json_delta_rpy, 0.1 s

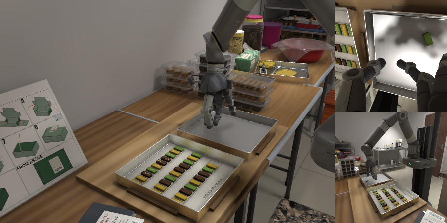R 533 47 83, -14 18 -97, 17 -96 -21, 26, tips 0 -26 176, 30 121 161, 0 24 178, -30 125 157. Camera -60 897 608, 63 -65 -43, -72 -69 -1

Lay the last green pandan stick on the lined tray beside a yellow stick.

{"arm": {"position": {"x": 14.3, "y": -16.8, "z": 0.1}, "rotation": {"roll": -2.2, "pitch": -1.0, "yaw": -9.9}}}
